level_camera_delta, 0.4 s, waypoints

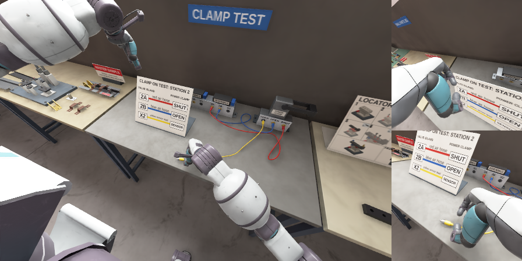R -45 636 379, -37 93 5, 15 1 99, 11, tips 24 36 133, 26 81 135, 9 54 93. L -268 313 665, 17 99 -4, 41 -10 -90, 11, tips 24 -36 133, 26 -81 135, 8 -54 93. Base. Head 22 49. Camera 677, 0 75 66, 100 0 0

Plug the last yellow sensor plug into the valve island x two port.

R473545505501503499501t500500500i500501500m500500500 L500500500500500500499t500500500i500500500m500500500 B500500500 E499500
